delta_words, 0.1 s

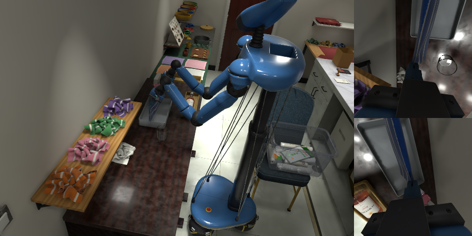R -40 997 1836, -41 91 11, -87 -42 24, 2. L -106 998 1571, -40 91 12, 87 42 -24, 2. Base. Camera 1247, 4 57 82, 100 -7 0

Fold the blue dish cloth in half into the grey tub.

R left 9 down 7 away 21 ccw 1 tipleft 1 close 2 L left 5 down 7 away 20 ccw 1 tipleft 1 close 2 B500500500
